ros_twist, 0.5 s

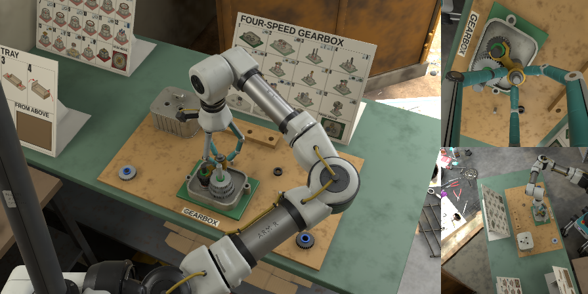R 551 -279 117, 0 0 -100, 89 -45 0, 31, tips 0 -19 199, 20 12 199, -20 12 199. Base. Camera -278 -378 1157, 64 7 -77, 3 -100 -7

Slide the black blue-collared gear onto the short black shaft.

twist: {linear: {x: -0.067, y: -0.072, z: 0.106}, angular: {x: 0.00, y: 0.00, z: -0.34}}
gripper: {position: 0.055}
thumb: {thumb_x: 0.000, thumb_y: -0.026, thumb_z: 0.000}
index: {index_x: 0.016, index_y: 0.010, index_z: 0.000}
middle: {middle_x: -0.019, middle_y: 0.010, middle_z: 0.000}
cmd_vel: {linear: {x: 0.000, y: 0.000}, angular: {z: 0.000}}
